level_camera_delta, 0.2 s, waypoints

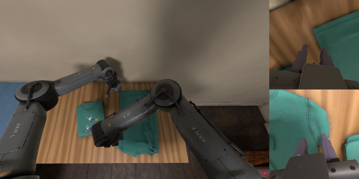R -104 729 -3, 5 100 0, -99 5 -15, 36. L -137 736 315, 4 100 2, 86 -3 -51, 33. Base. Head 0 66. Camera 816, 0 91 41, 100 0 0

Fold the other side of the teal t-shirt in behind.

R490505494500499499500 L507506507500483499500
